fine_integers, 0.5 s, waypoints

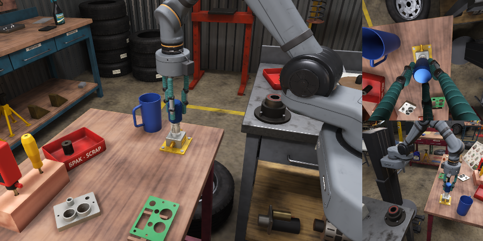R 565 -183 137, 1 0 -100, -81 -58 -1, 43. Base. Camera 279 552 582, 29 -80 -52, -95 -32 -3
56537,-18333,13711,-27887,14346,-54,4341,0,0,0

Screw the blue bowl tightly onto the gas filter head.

56575,-18279,12763,-28196,13738,-89,3706,-3,6,0
